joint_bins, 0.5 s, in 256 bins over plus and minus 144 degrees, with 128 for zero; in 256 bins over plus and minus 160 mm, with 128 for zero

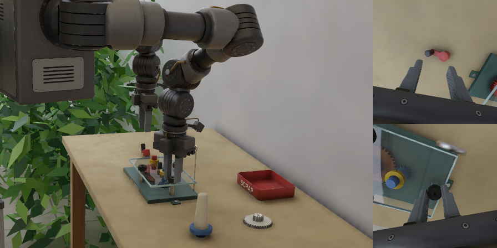R joints 89 8 -127 110 -55 -12 -9, 404 -101 67, 0 0 -100, 31 -95 0, 23. L joints 87 33 -112 91 -66 -3 -43, 535 272 100, 0 -1 -100, -18 -98 1, 44. Torso joints 843. Base. Camera -437 -1348 627, 56 79 -26, 82 -56 5

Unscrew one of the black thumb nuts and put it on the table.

128 128 128 128 128 128 71 0 128 128 128 128 128 128 128 102 128 128 128 128
